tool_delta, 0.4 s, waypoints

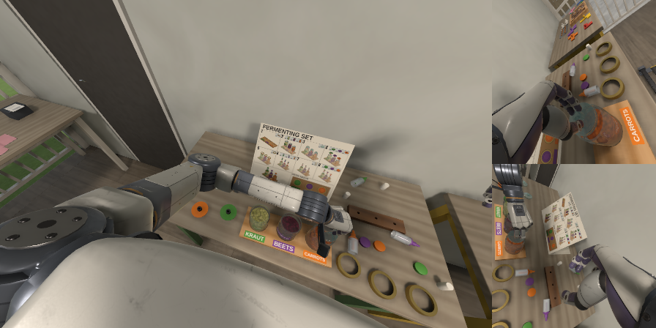R 567 341 132, 0 100 0, -50 0 87, 44, tips 15 17 124, 24 76 125, 6 77 125, -10 40 66, -21 39 60. L 297 596 169, 11 99 7, -99 11 6, 14, tips 14 -30 124, 24 -58 125, 6 -59 125, -10 -43 56, -22 -42 51. Base. Head 20 52. Camera 768, 0 79 61, 100 0 0

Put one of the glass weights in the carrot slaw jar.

R500500500500501501501t500499500i500500500m500500500r500500500l501500501 L502503530500500500487t502487496i498509497m500505498r500500500l501501500 B500500500
